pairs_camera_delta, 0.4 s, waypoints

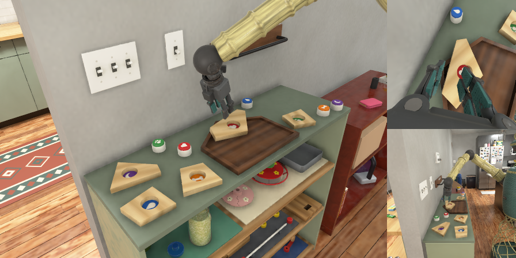R 100 -73 1039, 25 55 79, 74 42 -53, 40. Base. Camera 582, -5 -85 -52

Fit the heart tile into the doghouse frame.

position x=+25 y=+8 z=+30 rotation rx=+0.1 ry=-0.3 rz=+0.6 | base forward=+0 left=+0 turn_left=+0.0
